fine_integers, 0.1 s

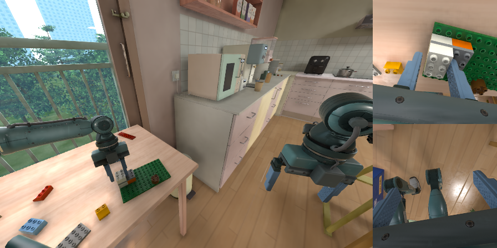R 366 -198 168, 0 0 -100, 0 -100 0, 110. L 375 355 51, -18 -19 -96, 75 -66 -1, 38. Base. Head 14 29. Camera 118 21 463, 85 20 -49, 23 -97 0
36629,-19834,16811,31415,-7,-2,11000,37512,35494,5128,27478,12504,-3779,3842,0,0,0,2360,5077

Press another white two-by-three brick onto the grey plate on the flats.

36634,-19829,16818,31416,-5,1,11000,37440,35516,4988,27460,12491,-3770,4513,9,3,0,2360,5077
